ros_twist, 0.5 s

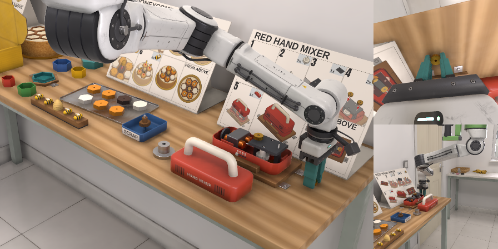R 834 -202 14, 0 0 -100, -100 -2 0, 24. Base. Camera -162 -635 722, 67 57 -48, 66 -75 3

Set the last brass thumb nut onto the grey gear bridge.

twist: {linear: {x: 0.001, y: 0.000, z: 0.095}, angular: {x: 0.00, y: 0.00, z: 0.55}}
gripper: {position: 0.000}
cmd_vel: {linear: {x: 0.000, y: 0.000}, angular: {z: 0.000}}
